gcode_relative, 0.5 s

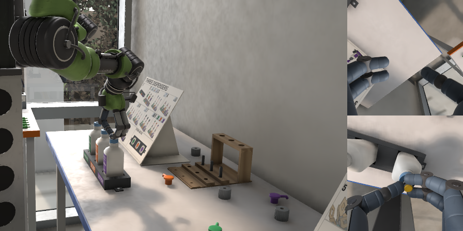R 227 -98 144, 3 -4 -100, 2 -100 4, 0, tips 0 -9 129, 12 7 131, -12 9 131. L 367 385 243, 0 0 -100, -34 94 0, 45, tips 0 32 130, 12 -31 131, -12 -31 131. Base. Camera -479 -1051 464, 69 69 -20, 71 -70 5

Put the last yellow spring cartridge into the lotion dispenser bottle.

T1 G91 G1 X0.3 Y-0.7 Z5.2 A0.0 B0.0 C0.0 S24.2
T1 M100 (thumb) 0.0 -14.8 1.2
T1 M100 (index) 0.0 15.2 0.3
T1 M100 (middle) 0.0 14.2 1.7
T2 G91 G1 X0.0 Y0.0 Z0.0 A0.0 B0.0 C0.0 S45.2
